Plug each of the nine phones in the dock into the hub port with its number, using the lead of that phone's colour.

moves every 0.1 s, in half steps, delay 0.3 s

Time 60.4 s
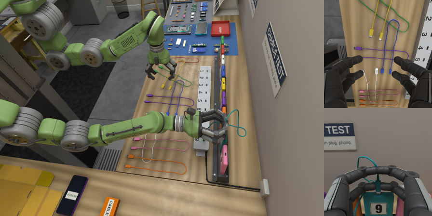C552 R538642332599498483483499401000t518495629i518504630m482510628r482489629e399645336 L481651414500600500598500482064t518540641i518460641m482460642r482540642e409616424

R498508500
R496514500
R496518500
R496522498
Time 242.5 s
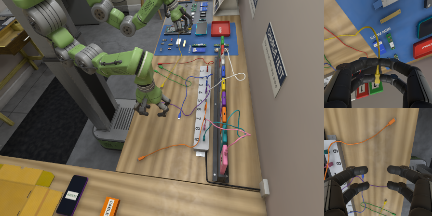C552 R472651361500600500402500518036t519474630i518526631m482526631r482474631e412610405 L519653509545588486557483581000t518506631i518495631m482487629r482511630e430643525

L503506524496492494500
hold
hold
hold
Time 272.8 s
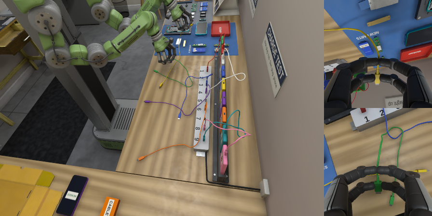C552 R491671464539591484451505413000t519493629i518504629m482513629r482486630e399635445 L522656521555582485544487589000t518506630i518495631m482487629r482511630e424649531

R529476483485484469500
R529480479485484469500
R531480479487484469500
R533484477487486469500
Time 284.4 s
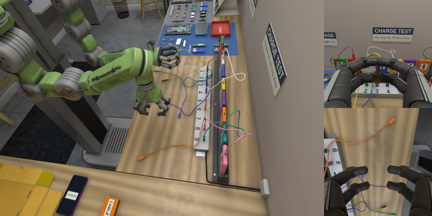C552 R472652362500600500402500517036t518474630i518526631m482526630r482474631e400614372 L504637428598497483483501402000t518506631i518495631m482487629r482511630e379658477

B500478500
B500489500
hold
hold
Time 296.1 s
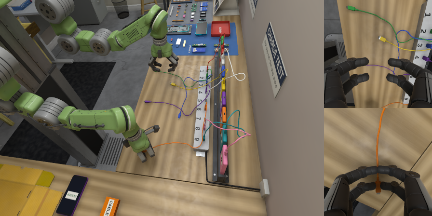C552 R462678333514599502536497407000t518494631i518506631m482511630r482488630e380628352 L484651425500600500598500481036t518526631i518474631m482474631r482526631e415617444

R549458516503520468500
R547458518503520468500m500468473
R549458516503520468500
R549460516503520468500
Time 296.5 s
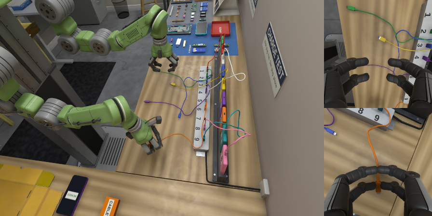C552 R473668336536593501521493402000t518494631i518506631m482512630r482488630e378630353 L484652425500600500598500481036t518526631i518474631m482474631r482526631e415617444

R549460516503520468500
R549460516503520468500
R549460516503520468500
R551458518503520466500
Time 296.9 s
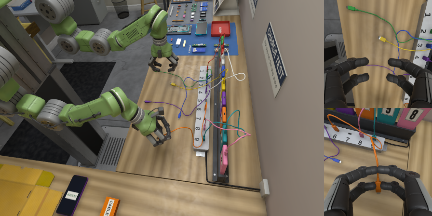C552 R484660340556583496504492400000t518494631i518506631m482512630r482488630e378633354 L484651425500600500598500481036t518526631i518474631m482474631r482526631e415617444

R553456518503518466500
R555456518501516466500
R559452519498512464500
R561450521498510462500
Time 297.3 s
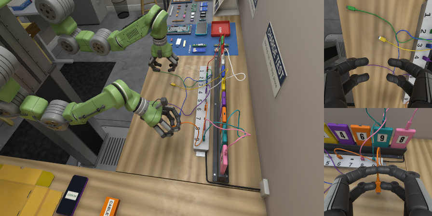C552 R496651343572568488488495401000t518494631i518506631m482512630r482488630e379636356 L484651425500600500598500481036t518526631i518474631m482474631r482526631e415617444

R565446521496506462500
R567444519494502462500
R569444519492500462500
R569448519492498462500
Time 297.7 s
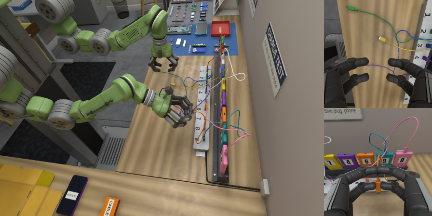C552 R510640347586547481478499402000t518494631i518506631m482512630r482488630e383638358 L484651425500600500598500481036t518526631i518474631m482474631r482526631e415617444

R573460517492496462500
R573480515490496464500
R568520507491496468500
R560552501493496472500
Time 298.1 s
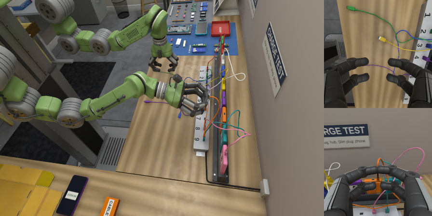C552 R525628351595522479479501402000t518494631i518505631m482512630r482488630e391639359 L484651425500600500598500481036t518526631i518474631m482474631r482526631e415617444

R540562496495498482500
R522550497498498490500
R508526496
R500508498500500498500
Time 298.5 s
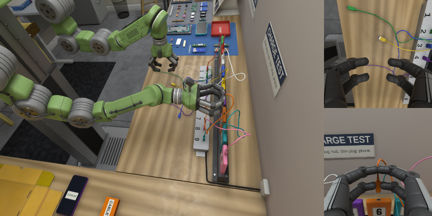C552 R538631353598502481481500402000t518494631i518505631m482511630r482488630e400641360 L484652425500600500598500481036t518526631i518474631m482474631r482526631e414617444

hold
hold
hold
R496504496500500498500
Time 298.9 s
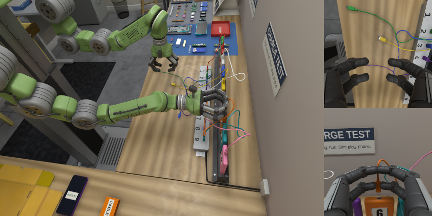C552 R542638353598497482482500402000t518494631i518505631m482511630r482488630e403644360 L484651425500600500598500481036t518526631i518474631m482474631r482526631e414617444

R492508496500500494500
R490508498498500492500
R492504500498500492500
R496504500
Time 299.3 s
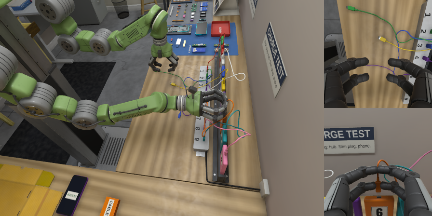C552 R541639353598496482482500402000t518494631i518505631m482511630r482488630e403644360 L484652425500600500598500481036t518526631i518474631m482474631r482526631e414617444

R500504500
R502504498
R502504498
R502504498
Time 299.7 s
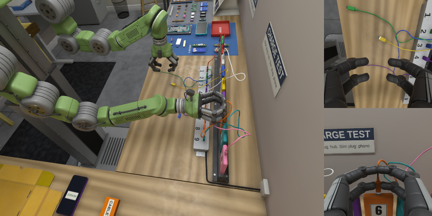C552 R540640353598492482482500402000t518494631i518505631m482511630r482488630e402647360 L484651425500600500598500481036t518526631i518474631m482474631r482526631e414617444

R500504500
R498508500
R498514500
R496520500
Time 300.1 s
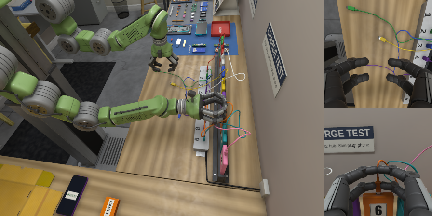C552 R541641352598492482482500402000t518494631i518505631m482511630r482488630e403647360 L484651425500600500598500481036t518526631i518474631m482474631r482526631e414617444

R496524500
R498528500
R498526498
R496528498
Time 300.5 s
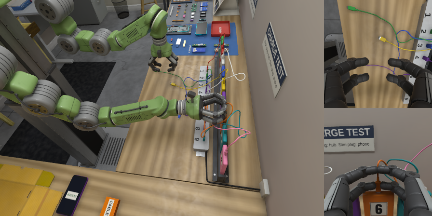C552 R541643352598491482482500402000t518494631i518505631m482511630r482488630e403647360 L484651425500600500598500481036t518526631i518474631m482474631r482526631e414617444

hold
Rr500532472
hold
hold
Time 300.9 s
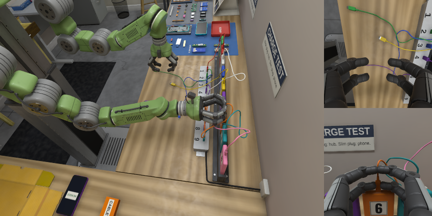C552 R541643352598490482482500402000t518494631i518505631m482511630r482488630e404647360 L483651425500600500598500481036t518526631i518474631m482474631r482526631e415617444

R494516500i500467468m500469473r500531473 L506510502502512502500t500495500i500503500m500503500r500497500
R494508500t500515486i500476478m500476481r500524481e494506500 L512522505502526502500t500494500i500505500m500505500r500495500e506496502
R496502500t500499496i500497493m500494494r500507494e494510500 L516528509500540502500i500505500r500495500e504492504
R496498500t500497499i500503498m500497499r500503499e496508500 L514528509500550502500t500495497i500508496m500509496r500491496e504492504
R494498500t500491501i500511500m500505501r500496501e498502500 L513526511500558500500t500501500i500502500m500501500r500498500
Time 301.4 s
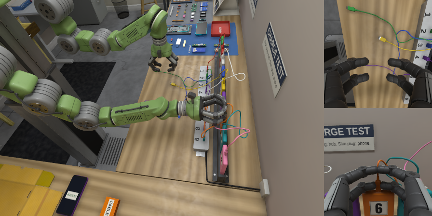C552 R541643352598491482482500402000t518494631i518505632m482511630r482488630e404647360 L484652425500600500598500478034t518525631i518475631m482475631r482525631e415617444

R492496500t500484502i500518501m500511501r500489501 L512524509500566500500t500499499i500506498m500506498r500494498
R478490503t500482501i500519501m500518500r500481500 L513526511500570502500t500492496i500514493m500514493r500486493
R462486506t500484500i500518501m500518500r500481500 L511528512500572502500t500500501i500498501m500498501r500502501
R448488508502500504500t500487505i500517508m500517508r500483508 L511526512498572502500t500503502m500493503r500507503
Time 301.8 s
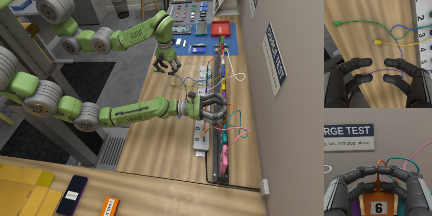C552 R542643352598492482482500402003t518490630i518509629m482513630r482487630e403648360 L488658428498600501584502446021t518519629i518482629m482482629r482518629e416616445

R442486509502502508500t500488511i500514511m500512511r500488511 L512526509498570500500
R446488508503502518500t500492509 L512526509498570500500
R452494508505500530500 L510528510498570502500i500498501
R458496510508498538500 L510528508498570502500
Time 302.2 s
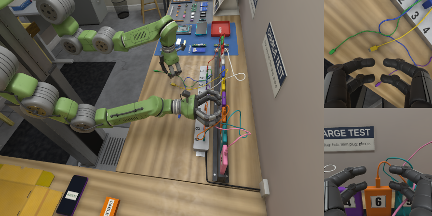C552 R535642353598493482482500402047t518468632i518532633m482533633r482467633e396650360 L491664430497600502546503411018t518518630i518484629m482484629r482516629e418615446

R460498510508498540500 L510530508498570502500
R460498508508500540500 L508530508498566502500
R458500506508502540500 L506530508498560502500
R456500502516504537500 L506532506500550500500
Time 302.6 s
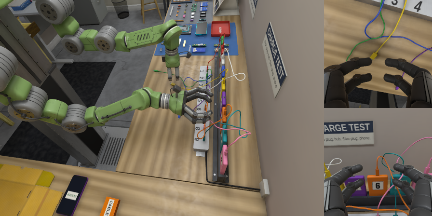C552 R525641355597513481481501402064t518461642i518540641m482540641r482460642e388649360 L493671432496600502496502400024t518520630i518480631m482480630r482520630e420615446

R454500498524510535500 L504532504500538500500
R450504490532518535500 L500530502500526500500
R447506486539526532500t500502497i500497496m500497496r500503496 L500526502500514500500
R445506482543534530500t500506493i500491489m500492489r500508489 L498518500500506500500
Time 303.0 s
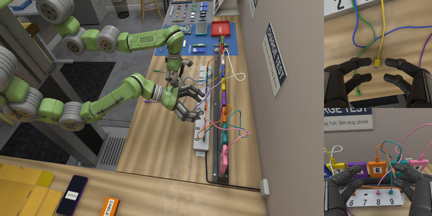C552 R516642356590540483480503402064t518460641i518540642m482540641r482460642e388645360 L496677433495600503453501412024t518520630i518480631m482480630r482520630e422616446

R445508478545540530500t500511490i500488490m500489490r500512490
R443510476547544530500i500490494m500491494r500510494
R443510474545548530500t500505496i500497498m500497498r500503498
R443510476541552530500t500503499i500497499m500497499r500503499 L498498500
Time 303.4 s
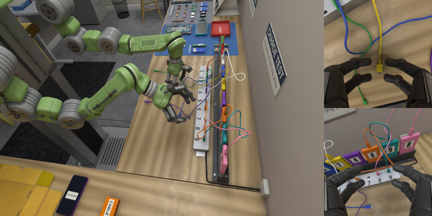C552 R505644354575564484462521410056t518463638i518536637m482535637r482464637e390641360 L496683434495600504442500419024t518520630i518480631m482480630r482520630e423617446

R445510476537554530500t500499503i500494498m500495498r500506498
R445510476535554530500t500505502i500482493m500482493r500518493
R443510474531556533500t500501499i500501500m500500501r500500501
R443510474527558533500i500506502m500505502r500495502
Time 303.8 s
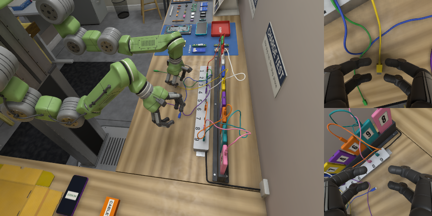C552 R492646350554583487430535438039t518472631i518527631m482528631r482472631e393636358 L496683434495600504442500419024t518520630i518480631m482480630r482520630e423617446

R443510474525558533500t500499498r500491503 L498498500
R445512474522554535500
R447512476518546535500
R457510480511536528500
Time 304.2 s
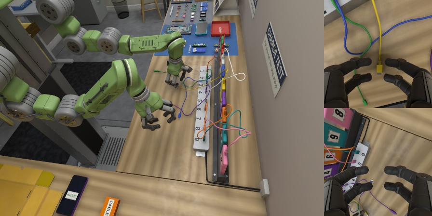C552 R482648346533594491408529472029t518475632i518520628m482520629r482481629e396629355 L496683434495600504442500419024t518520630i518480631m482480630r482520630e423617446

R469506487507526520500
R482504493503514512500
hold
hold
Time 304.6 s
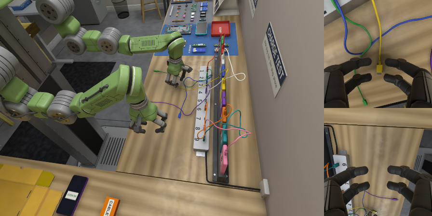C552 R469651341506600499401506512036t518474630i518526630m482526630r482474630e396620352 L496683434495600504442500419024t518520630i518480631m482480630r482520630e423617446

R498498500500500500500
hold
L498502500
L498518496498500498500
L498536492498498498500
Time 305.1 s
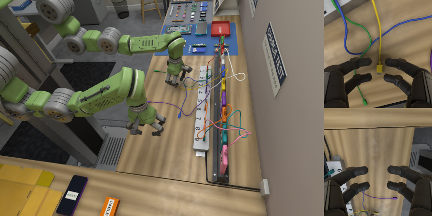C552 R467652340500600500402500518036t518474630i518526630m482526630r482474630e396617352 L496683434495600504442500419024t518520630i518480631m482480630r482520630e423617446

L498540494
L498532496t500496500i500503500m500502500r500497500
L498520500t500494500i500505500m500505500r500495500
L498510500i500505500
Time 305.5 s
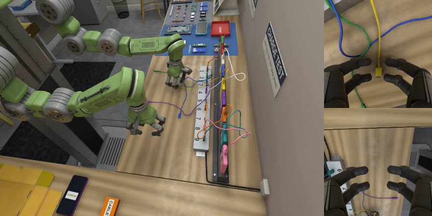C552 R467652340500600500402500518036t518474630i518526630m482526630r482474630e396617352 L496687433496600503443500418024t518520630i518480631m482480630r482520630e423620446

Li500505500m500505500r500495500
Lt500498500m500505500r500495500
Lt500498501i500504501m500500501r500498500
Lt500498501i500504501m500499500r500501500
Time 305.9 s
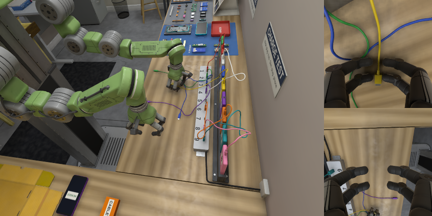C552 R467651340500600500402500518036t518474630i518526630m482526630r482474630e396617352 L496691433497600503443500418016t518515630i518483630m482484630r482516630e423621446

Lt500497501i500504501
Lt500497501i500504501
Lt500497501i500504501
Lt500497501i500504501
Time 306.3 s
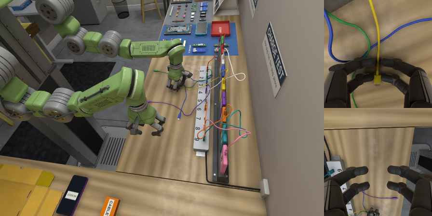C552 R467652340500600500402500518036t518474630i518526630m482526630r482474630e396617352 L496691432497600503443500418009t518512630i518487630m482484631r482514631e423622446

Lt500497501i500504501
Li500504501
Lt500497501i500505501
Li500505500
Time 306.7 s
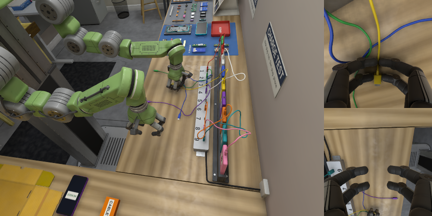C552 R467652340500600500402500518036t518474630i518526630m482526630r482474630e396617352 L496691432497600503443500418001t518508630i518492630m482484631r482515631e423622446

Lt500501499i500502499m500501499r500498499
Lt500492493i500515490m500515492r500485492
Lt500484487i500526479m500526482r500474482
Lt500478482i500531471m500532474r500469474
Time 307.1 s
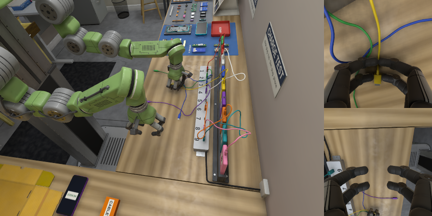C552 R467652340500600500402500518036t518474630i518526630m482526630r482474630e396617352 L496691432497600502443500418000t518508631i518493631m482484631r482515631e423621446

hold
Lm500531475
hold
hold
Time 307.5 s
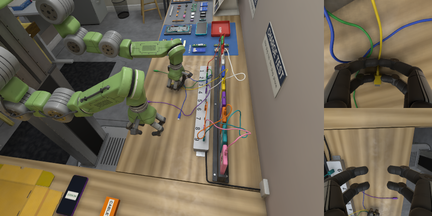C552 R467652340500600500402500518036t518474630i518526630m482526630r482474630e396617352 L497691432497600503443500418000t518507629i518494630m482486629r482514630e423622446

L494482500
L494458498498500500500
L501436486493496488500
L503432474491492480500
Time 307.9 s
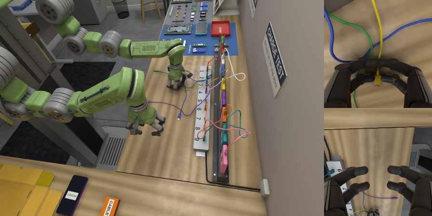C552 R467652340500600500402500518036t518474630i518526630m482526630r482474630e396617352 L496691432497600503443501418000t518506629i518494629m482487629r482514630e423622446

L504446464489488472500
L506464460487488469500
L506474458487488469500
L508474458487488469500
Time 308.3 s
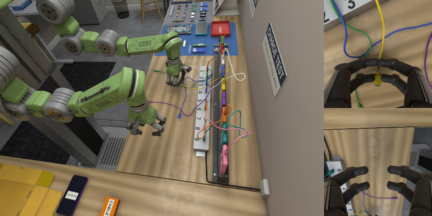C552 R467652340500600500402500518036t518474630i518526630m482526630r482474630e396617352 L497682430502600500444501417000t518507629i518494630m482487629r482514630e418620446

L508474458485486467500
L506476458485486467500
L506476458485488467500
L506476458487488467500
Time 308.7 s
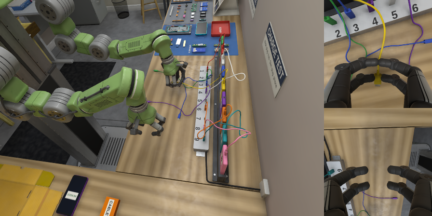C552 R467652340500600500402500518036t518474630i518526630m482526630r482474630e396617352 L500674420527596492454506411000t518507629i518494630m482487629r482514630e409625446

L506476458487488467500
L508476456485488467500
L508478456485488467500e470516501
L508480456485488467500
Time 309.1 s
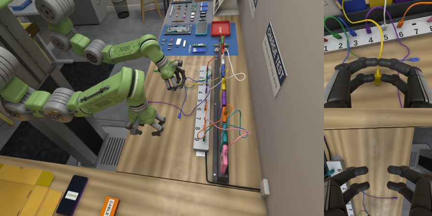C552 R467652340500600500402500518036t518474630i518526630m482526630r482474630e396617352 L502669412548587486463506407000t518507629i518494630m482487629r482514630e400631446

L508480454487490467500
L510484450486490465500r500468474
L512488445486492465500
Re498488500 L512494443488494464500
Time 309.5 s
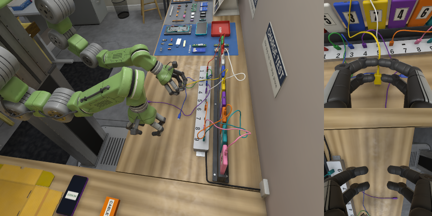C552 R467652340500600500402500518036t518474630i518526630m482526630r482474630e396617352 L505664403568571484473504404000t518507629i518494630m482487629r482514630e393635447

L511498439490496462500i500531472
L513504437490498462500
L521510437490500462500
L531516437490502462500
